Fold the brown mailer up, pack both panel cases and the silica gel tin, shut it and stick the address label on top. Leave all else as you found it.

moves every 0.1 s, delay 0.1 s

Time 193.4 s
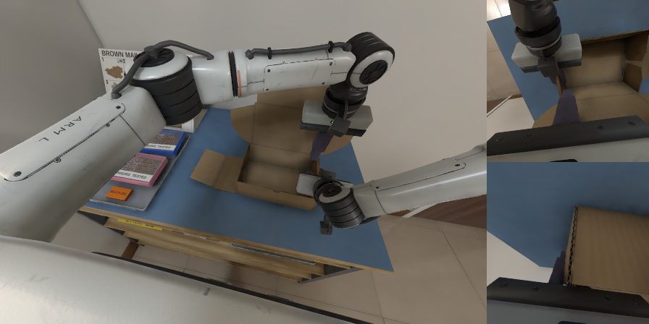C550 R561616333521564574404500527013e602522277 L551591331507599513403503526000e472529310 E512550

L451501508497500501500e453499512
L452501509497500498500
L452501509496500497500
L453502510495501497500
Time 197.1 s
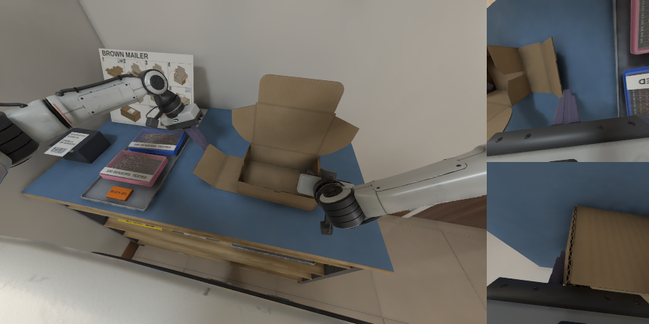C550 R561616333521564574404500527013e602522277 L469612359541591499412540524000e395547301 E512550

L524499494498499487500
L517506496498500490500
L509513498499500494500
L509515498499500496500
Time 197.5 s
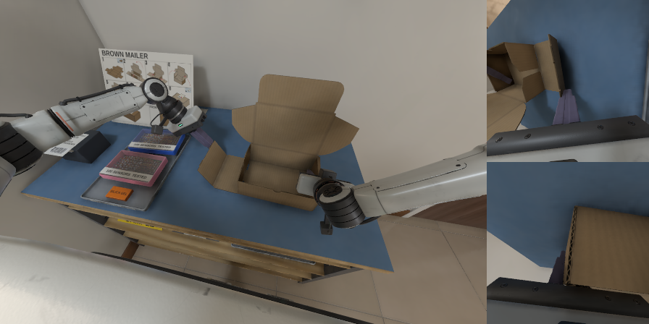C550 R561616333521564574404500527013e603522277 L477612357555583498419554522000e395551299 E512550

L510517496499500497500
L512511495500500499500
R499505502502500499500 L514502494501500501500e501496502
L516495493502500502500
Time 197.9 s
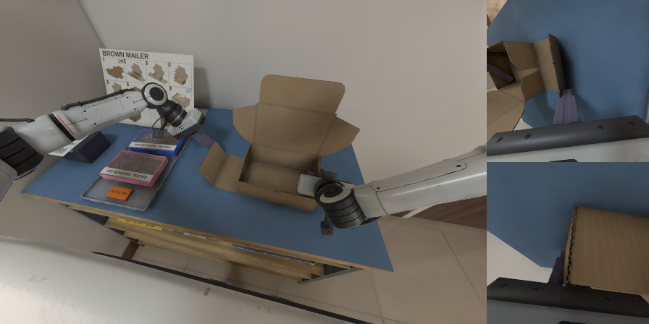C550 R562616333521564574404500527014e603522277 L478613357557582499420556521000e394553299 E512550

L517488493503500501500
L514484496504499502500
L512483497504498503500
R500505502 L513483497505498503500
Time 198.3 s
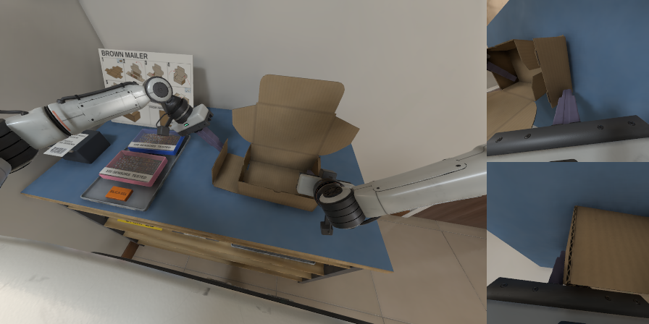C550 R561616333521564574404501527014e602522277 L484606355554584505417552522000e394549300 E512550

L512484497505498503500
L508490498
hold
hold
